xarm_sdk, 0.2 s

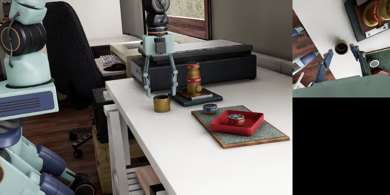R 435 -92 811, -1 0 -100, 98 -18 -1, 69. Base. Camera 39 -1205 1110, 28 92 -26, 95 -31 -7
arm.set_servo_cartesian([434.8, -91.8, 810.7, -179.3, 0.1, 79.5])
arm.set_gripper_position(423)
base.move(0.0, 0.0, 0.0)

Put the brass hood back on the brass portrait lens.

arm.set_servo_cartesian([434.9, -92.0, 794.7, -179.3, 0.1, 79.4])
